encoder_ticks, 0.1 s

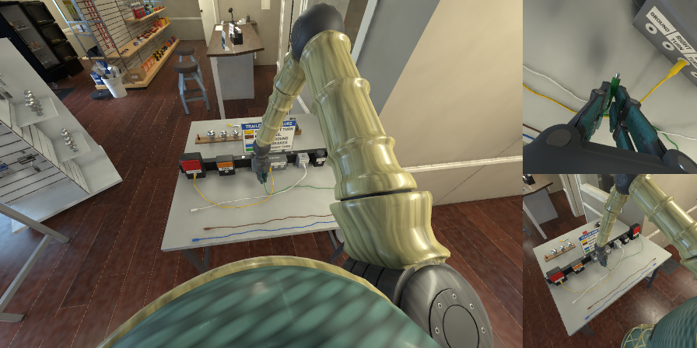R joints 119 16 4 101 -35 -21 17, 719 -320 83, 0 -1 -100, 5 -100 1, 11. Torso joints 846. Base. Camera 122 -34 843, 61 -29 -74, -43 -90 0
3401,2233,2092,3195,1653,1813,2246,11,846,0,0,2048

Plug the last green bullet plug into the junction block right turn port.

3396,2241,2074,3174,1706,1808,2307,0,846,0,0,2048
